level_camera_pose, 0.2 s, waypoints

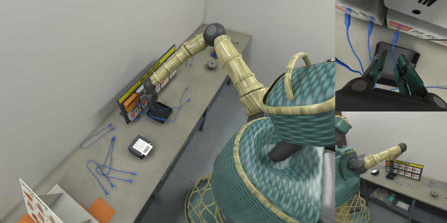R -157 1012 803, -4 100 4, 55 -1 83, 29. Base. Camera 1912, -3 81 59, 100 4 0
R461753451496600504555499583029 B500500500

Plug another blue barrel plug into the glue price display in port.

R457756453495600504554499584029
